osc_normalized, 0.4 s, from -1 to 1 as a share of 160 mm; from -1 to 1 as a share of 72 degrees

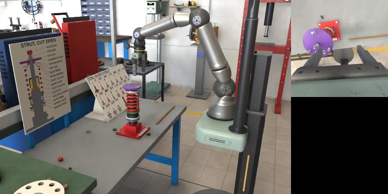R 544 16 1088, 4 0 -100, -3 -100 0, 96. Base. Camera -172 1387 1483, 41 -84 -34, -90 -44 -1

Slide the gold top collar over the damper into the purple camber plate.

[0.107, -0.523, -0.252, 0.003, -0.034, -0.025, 0.16, 0.000, 0.000, 0.000]
